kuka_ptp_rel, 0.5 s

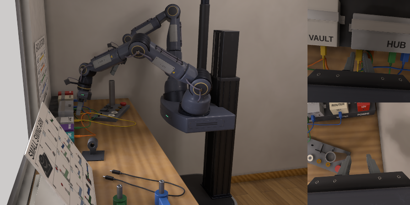R joints 30 -3 14 118 -18 35 -7, 416 -341 199, 44 -1 -90, -2 -100 0, 40. L joints -17 63 9 63 -41 53 42, 636 6 63, 26 0 -97, -1 -100 0, 20. Torso joints 430. Base. Camera 646 1603 548, -24 -93 -27, -97 24 1

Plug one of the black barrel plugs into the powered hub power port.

R: PTP_REL {A1 -0.01, A2 -0.07, A3 0.01, A4 0.00, A5 0.03, A6 0.05, A7 -0.01}
L: PTP_REL {A1 0.08, A2 -6.46, A3 1.04, A4 4.54, A5 0.61, A6 2.31, A7 -0.23}
L: GRIP(25.0)
